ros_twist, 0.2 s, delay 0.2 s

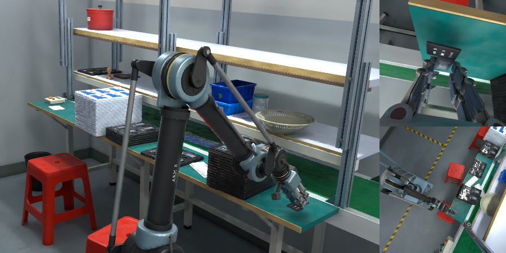R 921 -10 70, 68 -4 -73, 6 100 0, 33. Camera -437 -849 758, 66 70 -28, 73 -68 5

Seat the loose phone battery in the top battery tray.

twist: {linear: {x: -0.008, y: 0.151, z: 0.189}, angular: {x: 0.00, y: 0.01, z: 0.09}}
gripper: {position: 0.029}
